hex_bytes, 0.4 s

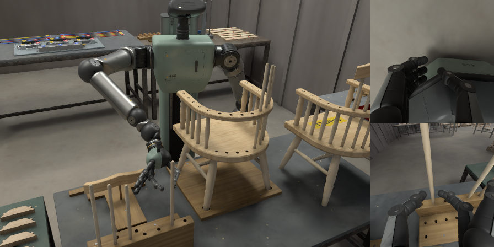R -44 721 864, 31 38 -87, -94 0 -34, 23, tips 0 -21 145, 23 103 129, 0 19 147, -23 102 129. L 268 1353 1842, -2 100 0, 13 0 -99, 20, tips 0 20 145, 23 -18 146, 0 -18 146, -23 -18 146. Base. Camera 1566, 1 48 88, 100 -3 0

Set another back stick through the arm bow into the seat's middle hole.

7D37FC861800800800D17800800800800800800800800800800800800800800800800800800D6B800800800800800800800800800800800800800800800
